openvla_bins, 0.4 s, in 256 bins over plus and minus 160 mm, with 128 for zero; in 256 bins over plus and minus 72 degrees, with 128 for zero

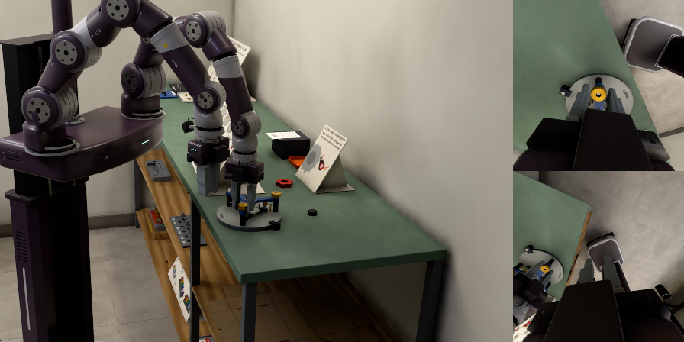R -116 41 1529, -4 94 34, -65 24 -73, 21. L -35 90 1749, -3 94 33, -92 -16 37, 34. Base. Camera 756, 4 -94 -34

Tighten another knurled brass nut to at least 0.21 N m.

128 128 128 128 128 128 57 128 128 128 131 43 98 93 128 128 128
